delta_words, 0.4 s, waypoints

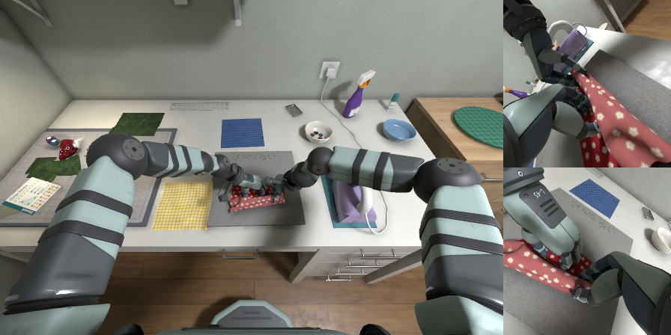R 78 642 374, -31 91 -28, 3 31 95, 13, tips 10 19 105, 18 44 106, 3 43 106, -11 39 103. L 7 668 387, 4 100 -2, -99 4 -12, 30, tips 13 -18 104, 18 -60 105, 3 -61 105, -11 -62 102. Base. Head 0 52. Camera 816, 0 79 61, 100 0 0

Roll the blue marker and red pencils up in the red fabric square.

R down 1 near 4 tipnear 1 cw 2 tipleft 1 close 12t504520495i499489496m501495497r500501500 L down 1 near 6 tipnear 1 cw 1 open 1t500500500i500500500m500500500r500500500 B500500500
